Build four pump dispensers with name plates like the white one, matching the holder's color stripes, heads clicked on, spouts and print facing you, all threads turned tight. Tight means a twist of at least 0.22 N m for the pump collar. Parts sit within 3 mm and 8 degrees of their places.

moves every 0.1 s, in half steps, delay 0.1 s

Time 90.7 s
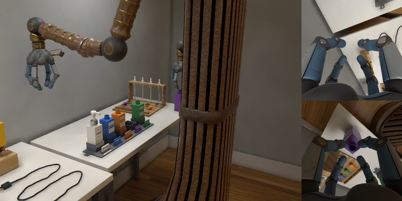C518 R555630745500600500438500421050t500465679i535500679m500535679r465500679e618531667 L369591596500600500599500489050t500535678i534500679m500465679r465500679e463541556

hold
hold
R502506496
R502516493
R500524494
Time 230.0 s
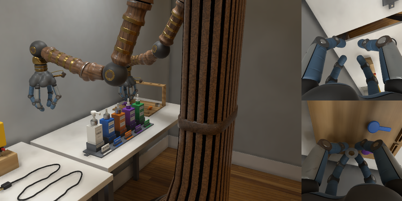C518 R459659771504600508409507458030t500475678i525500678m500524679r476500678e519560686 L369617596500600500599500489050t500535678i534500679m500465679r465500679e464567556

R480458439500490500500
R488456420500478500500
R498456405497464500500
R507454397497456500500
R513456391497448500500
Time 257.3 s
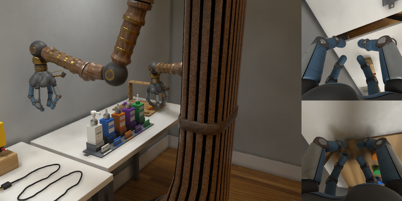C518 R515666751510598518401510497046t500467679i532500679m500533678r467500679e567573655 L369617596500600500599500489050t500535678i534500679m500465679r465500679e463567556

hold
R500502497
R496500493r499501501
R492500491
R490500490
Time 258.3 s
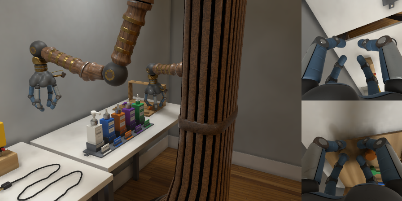C518 R510667747510598519401510497046t500467679i532500679m500533678r466499679e567573655 L369617595500600500599500489050t500535678i534500679m500465679r465500679e463567556

R493500493
R499498496
R501490499
R501482501
R498480513496500501500r500499500
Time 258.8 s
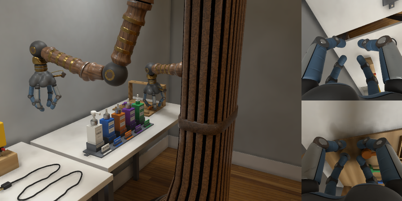C518 R509665747509598519401510497046t500467679i532500679m500533678r467501679e567573654 L369617595500600500599500489050t500535678i534500679m500465679r465500679e463567556

R494482522494500503500
R492486524494500503500
R494488520494500503500
R498492510
hold
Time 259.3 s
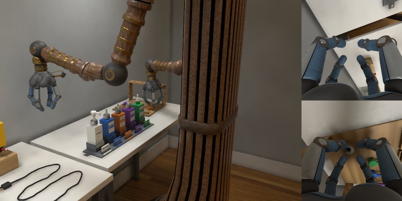C518 R507661752507599514400508496046t500467679i532500679m500533678r467500679e562573658 L369617596500600500599500489050t500535678i534500679m500465679r465500679e463567556

R501498499
hold
hold
hold
R501500499
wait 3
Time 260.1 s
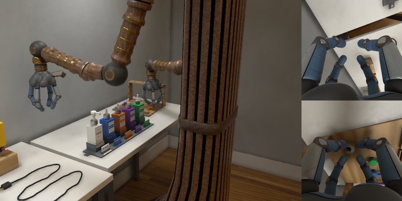C518 R507661751507599514400508496046t500467679i532500679m500533678r467500679e562573658 L369617595500600500599500489050t500535678i534500679m500465679r465500679e463567556

hold
R501500499
hold
R502500496
hold
R503500497
R503500497e504500507
R502500496e505500509
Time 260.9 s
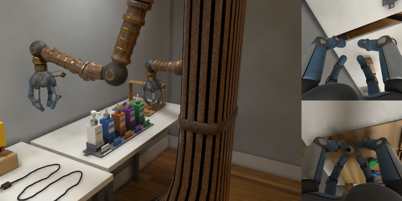C518 R507662751508599514400508496046t500467679i532500679m500533678r467500679e563573658 L369617595500600500599500489050t500535678i534500679m500465679r465500679e463567556

Re503500509
R503500497
hold
Re503500509
R503498500
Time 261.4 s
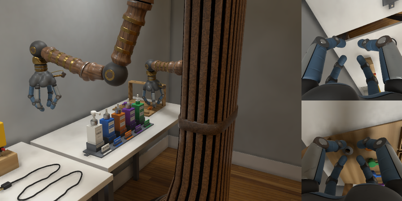C518 R507662750508599514400508496046t500467679i532500679m500533678r467500679e565573659 L369617595500600500599500489050t500535678i534500679m500465679r465500679e463567556

Re503500511
R501498501e503500511
Re503500511
R501498501
R503496503
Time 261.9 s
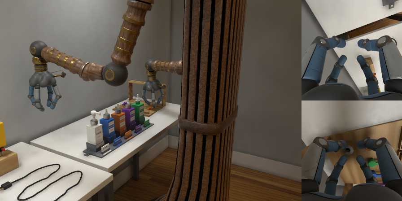C518 R507662751507599514400508496046t500467679i532500679m500533678r467500679e567573661 L369617596500600500599500489050t500535678i534500679m500465679r465500679e463567556

R500496503e498498507
Re500498508
R500498500
hold
hold
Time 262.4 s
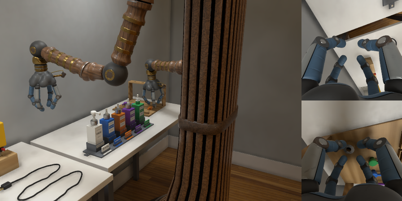C518 R507661751507599514400508496046t500467679i532500679m500533678r467500679e567573662 L369617596500600500599500489050t500535678i534500679m500465679r465500679e463567556

hold
R499498501502486496500
R497502503503474494500
R503512506502480496500
R507522510
R505524509
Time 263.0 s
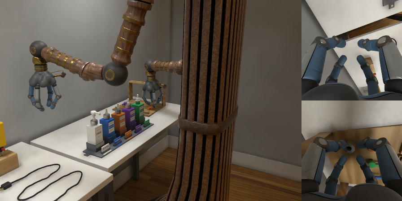C518 R507663753509598516402511483046t500467679i532500679m500533678r467500679e565573662 L369617595500600500599500489050t500535678i534500679m500465679r465500679e463567556

R505520506
R504510502
hold
hold
hold
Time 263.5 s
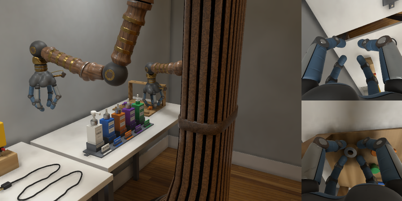C518 R508667754509598516402511483046t500467679i532500679m500533678r467500679e564573662 L369617595500600500599500489050t500535678i534500679m500465679r465500679e463567556

Rt500503500i498500500m500498500r502500500
Rt500505500i495500500m500496500r504500500
Rt500505500r504500500
Rt500505500i495500500m500496500r504500500
Rt500505500i495500500m500496500r504500500
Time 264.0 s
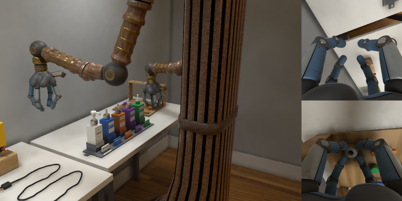C518 R508667754509598516402511483037t500473679i527500679m500529679r471500679e564573662 L369617596500600500599500489050t500535678i534500679m500465679r465500679e463567556

Rt500505500i495500500m500496500r505500500
R501500499t500499500i495500500m500499500r500499500
Rt500504497i495500497m500495497r505500497
Rt500508495i490500494m500490494r511500494
Rt500510495i489501493m500488494r514500493
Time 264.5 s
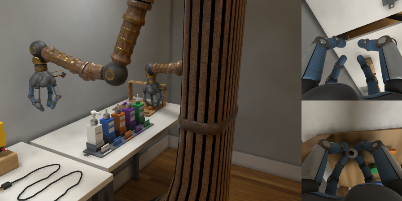C518 R508667754509598516402511483031t500476678i524499679m500526678r473500678e564573662 L369617595500600500599500489050t500535678i534500679m500465679r465500679e463567556

R501496499t500507497i491501495m500491496r510500495
R499484496r510500496
R496472490m499490496
R492462480i490501496
R489458471t500507497i489501495m499489495r512500495
